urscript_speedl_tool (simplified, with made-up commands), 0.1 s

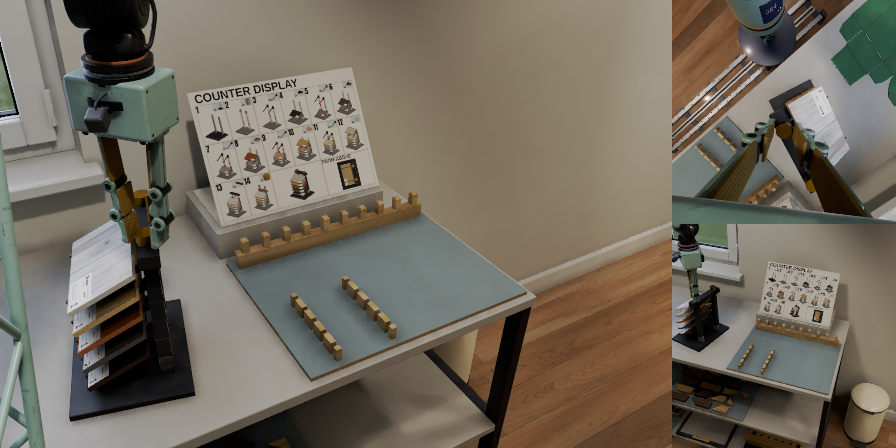R -278 503 793, -1 100 0, -95 -1 30, 37. Base. Camera 809, 1 53 85, 100 -2 0

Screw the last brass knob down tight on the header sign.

speedl(in_tool([0.000, 0.000, 0.000, -0.01, -0.01, 1.52]), a=5)
rq_move(230)
set_base([0.000, 0.000, 0.00])
